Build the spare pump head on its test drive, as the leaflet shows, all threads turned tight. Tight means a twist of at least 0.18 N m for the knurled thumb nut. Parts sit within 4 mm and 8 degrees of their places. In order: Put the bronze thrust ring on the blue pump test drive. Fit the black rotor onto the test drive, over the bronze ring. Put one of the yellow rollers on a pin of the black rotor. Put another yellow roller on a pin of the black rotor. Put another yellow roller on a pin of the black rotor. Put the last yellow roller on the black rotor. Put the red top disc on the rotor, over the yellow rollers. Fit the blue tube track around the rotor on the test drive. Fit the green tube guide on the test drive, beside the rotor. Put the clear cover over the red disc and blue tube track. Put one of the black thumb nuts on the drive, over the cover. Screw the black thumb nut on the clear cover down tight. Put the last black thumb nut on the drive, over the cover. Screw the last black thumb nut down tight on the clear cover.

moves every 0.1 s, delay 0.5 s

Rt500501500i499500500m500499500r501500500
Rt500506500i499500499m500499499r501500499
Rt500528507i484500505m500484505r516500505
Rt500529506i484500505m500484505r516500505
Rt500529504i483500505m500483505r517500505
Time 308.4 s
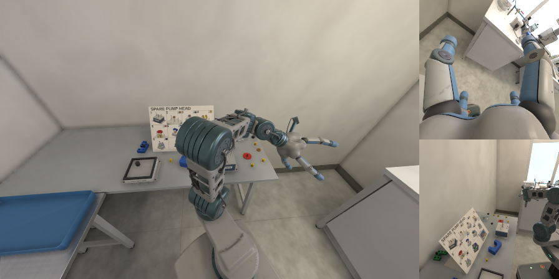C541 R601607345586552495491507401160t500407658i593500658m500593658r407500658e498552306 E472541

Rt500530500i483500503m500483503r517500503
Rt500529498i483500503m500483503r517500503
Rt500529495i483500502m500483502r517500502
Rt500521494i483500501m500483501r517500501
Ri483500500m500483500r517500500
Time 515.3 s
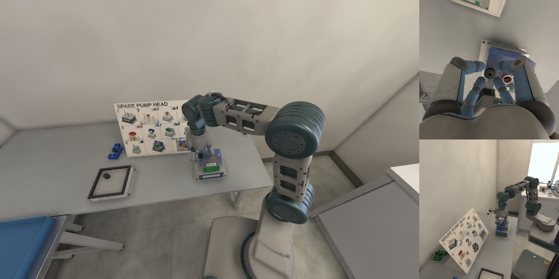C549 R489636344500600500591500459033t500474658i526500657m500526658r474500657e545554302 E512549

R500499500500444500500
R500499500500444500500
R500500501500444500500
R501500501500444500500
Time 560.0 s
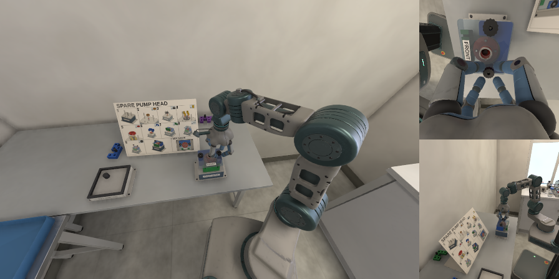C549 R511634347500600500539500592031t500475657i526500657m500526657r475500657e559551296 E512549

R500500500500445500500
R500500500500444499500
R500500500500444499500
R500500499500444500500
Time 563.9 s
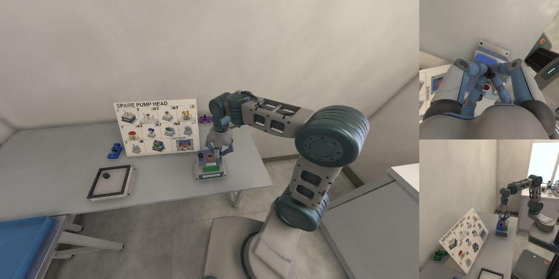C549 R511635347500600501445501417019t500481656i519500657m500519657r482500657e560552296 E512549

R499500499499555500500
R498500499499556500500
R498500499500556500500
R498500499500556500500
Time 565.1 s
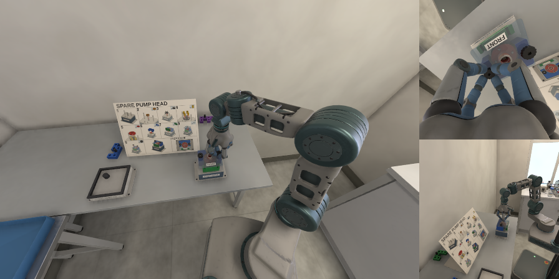C549 R511635347501600500495500600019t500481656i519500657m500519657r481500657e559552296 E512549

R498500501500556500500
R498500501500556500500
R498500501500556501500
R498500501501556501500
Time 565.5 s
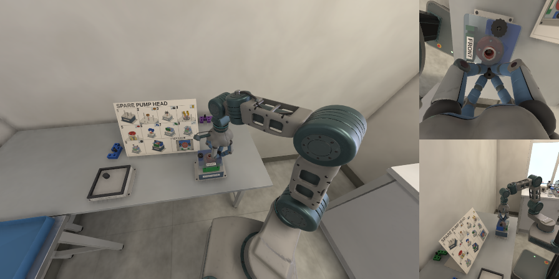C549 R511635347500600500563500578019t500482656i519500657m500519657r481500657e559552297 E512549

R499500501501555500500
R499500501500547500500
R499500501500526500500
R499500501500508500500
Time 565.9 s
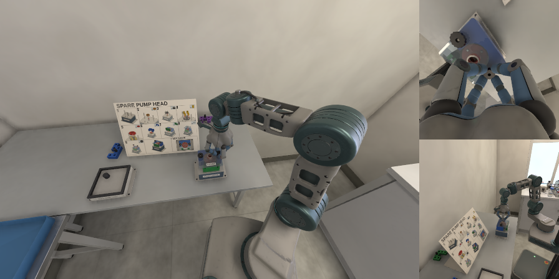C549 R511635347500600499600500505019t500482656i519500657m500519657r481500657e559551297 E512549

hold
hold
Rt500509496i484500492m500484492r516500492
Rt500501499i497500499m500497499r503500499
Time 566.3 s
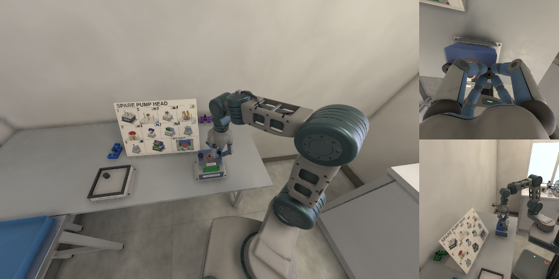C549 R511635347500600500583500444019t500482656i519500657m500519657r481500657e559551296 E512549

Rt500498500i502500500m500502500r498500500
Rt500496500i504500500m500503500r496500500
hold
Rt500499500
Rm500501499
hold
R500499500500491500500
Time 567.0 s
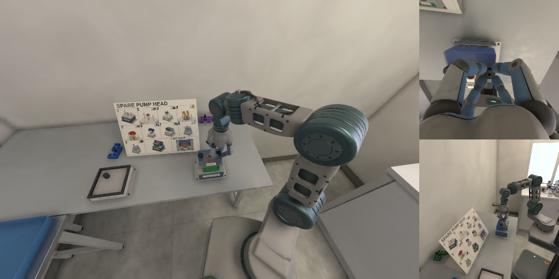C549 R511635347500600500583500444024t500479656i522500657m500522657r479500657e559551296 E512549

R500497500500470500500
R500497500500452500500t500498501i501500500m500501501r498500500
R500497500500445500500t500497501
R500498500500444501500r498500500e504504500
R500499500500444501500t500498501i501500500
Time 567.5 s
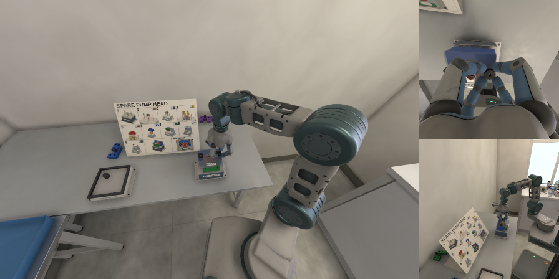C549 R511635347500600500584500446027t500478656i524500657m500524657r477500657e559551296 E512549

R501500499500444500500
R499500500500444500500
R500500500500444500500
R501500500500444500500
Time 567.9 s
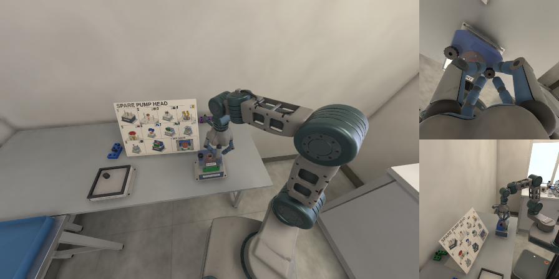C549 R511634347500600500599500512030t500476657i524500657m500525657r476500657e560552296 E512549

R500500500500445500500
R500500500500445500500
R501500500500444500500
R500500500500444500500
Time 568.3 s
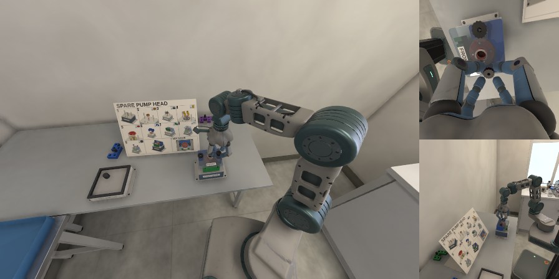C549 R511634347500600500549501587031t500475658i525500657m500525658r475500657e560552296 E512549

R499500500500444499500
R500500500500444499500
R500500500500444500500
R500500500500444500500
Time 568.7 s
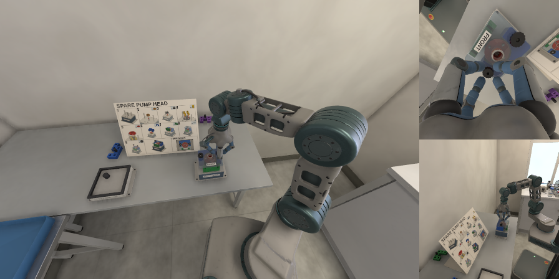C549 R511634347500600499479500598031t500475658i525500657m500525658r475500657e560552296 E512549

R500500500500444500500
R500500499500444500500
R500500500500444500500
R500500500500444500500m500501500
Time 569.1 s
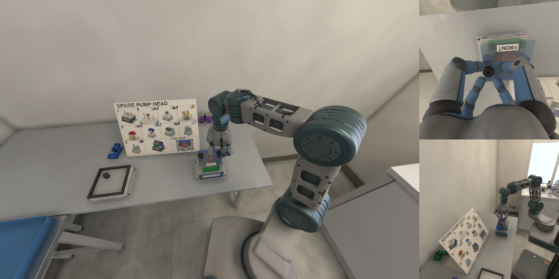C549 R511634347501600499413501550031t500475658i525500657m500525658r475500657e559552297 E512549

R500500500501445500500
R500500500501445500500
R500500499500444500500
R500501500500444500500
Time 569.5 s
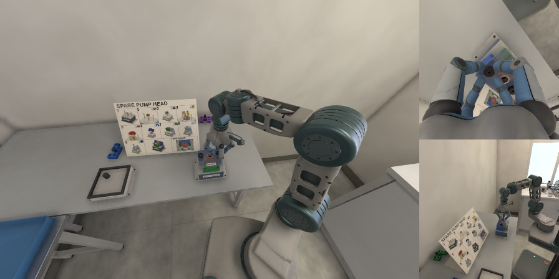C549 R511634347500600500405500469031t500475658i525500657m500525657r475500657e559552296 E512549

R500502500500444500500
R500502500500444500500e502505500
R500503499500452500500
R501502499500474500500r497500501
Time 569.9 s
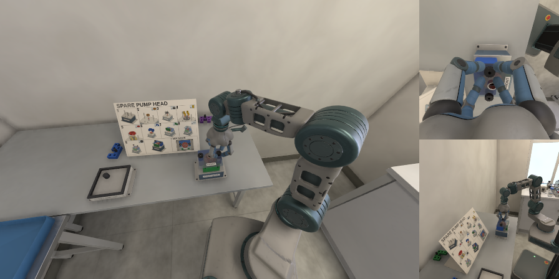C549 R511634347500600501459501409032t500475658i525500657m500526657r475500657e559552296 E512549

R499501500
Rr497500501
Rr496500502
Rt500505500i496500500m500495500r502500501
